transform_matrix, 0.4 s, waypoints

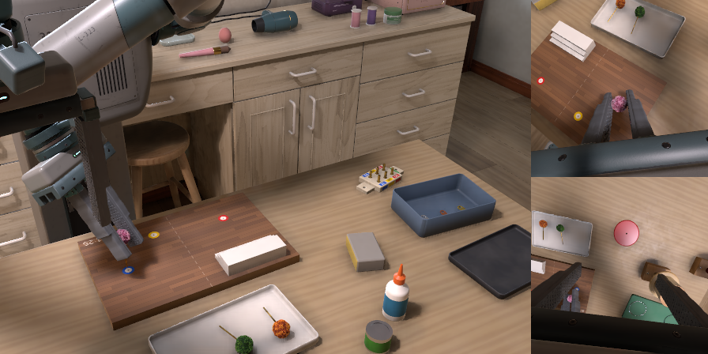R 684 -251 263, 0 0 -100, 0 -100 0, 128. L 510 -105 68, 43 29 -86, 57 -82 1, 24. Camera 1168 -314 606, -69 48 -54, 57 82 0
right matrix: 1.000 -0.001 -0.002 0.684 -0.001 -1.000 0.001 -0.251 -0.002 -0.001 -1.000 0.263; gripper: 0.128
left matrix: 0.702 0.571 0.426 0.510 0.492 -0.821 0.290 -0.105 0.515 0.006 -0.857 0.068; gripper: 0.024

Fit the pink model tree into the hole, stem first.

right matrix: 1.000 -0.001 -0.001 0.684 -0.001 -1.000 0.000 -0.250 -0.001 0.000 -1.000 0.263
left matrix: 0.702 0.571 0.425 0.511 0.492 -0.821 0.290 -0.103 0.515 0.005 -0.857 0.064; gripper: 0.019
